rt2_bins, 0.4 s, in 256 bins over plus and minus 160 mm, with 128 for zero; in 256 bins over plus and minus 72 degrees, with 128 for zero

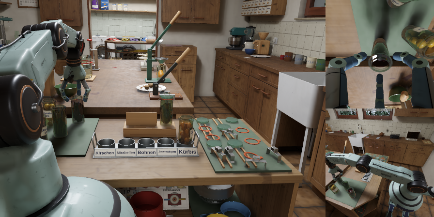R 3 -753 134, 1 -16 -99, 87 -49 9, 69, tips 0 -43 147, 37 22 146, -37 21 146. Base. Camera -261 451 465, -10 -95 -30, -100 9 3

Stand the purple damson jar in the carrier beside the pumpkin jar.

0 128 128 120 128 128 128 129 128 128 128 128 128 128 128 128 128 128 128 128
